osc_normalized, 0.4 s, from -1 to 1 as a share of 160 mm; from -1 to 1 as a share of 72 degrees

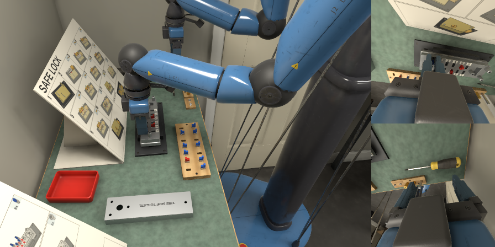R 329 -326 114, 0 0 -100, 0 -100 0, 94. L 462 9 60, 0 0 -100, 1 -100 0, 11. Base. Camera 419 570 575, -11 -74 -67, -99 13 2

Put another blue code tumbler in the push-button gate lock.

[0.000, 0.000, 0.000, 0.000, 0.000, 0.000, -1.00, -0.056, 0.038, 0.139, 0.000, 0.000, 0.000, 0.57, 0.000, 0.000, 0.000]
